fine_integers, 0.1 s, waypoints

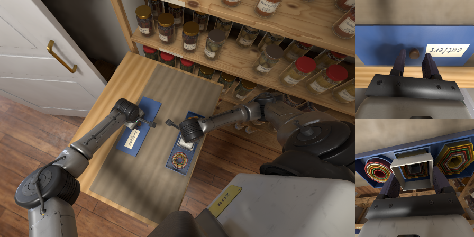R 263 -158 90, 0 0 -100, 43 -90 0, 74. L 498 -33 63, 0 0 -100, -26 97 0, 39. Base. Camera 199 -35 795, 23 -21 -95, -67 -74 0
26346,-15760,9024,-30645,-6914,-16,7373,49807,-3342,6292,4074,-31138,3,3935,0,0,0

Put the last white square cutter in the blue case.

26365,-15738,9019,-30640,-6924,-20,6074,49855,-3389,6396,4067,-31141,7,3935,35,21,-7
